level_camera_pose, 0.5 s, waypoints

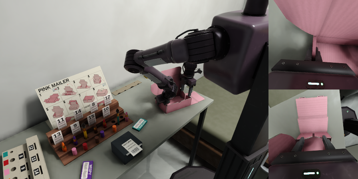R 352 751 1104, 0 100 1, 46 1 -89, 65. L 161 797 1039, -24 83 50, 90 0 44, 8. Base. Camera 1606, -1 55 84, 100 1 0
R588688526500600501546501411065 L540699510476583550590500544008 B500500500

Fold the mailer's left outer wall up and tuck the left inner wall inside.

R589690526500600500546500411065 L541703510476581553591499542008
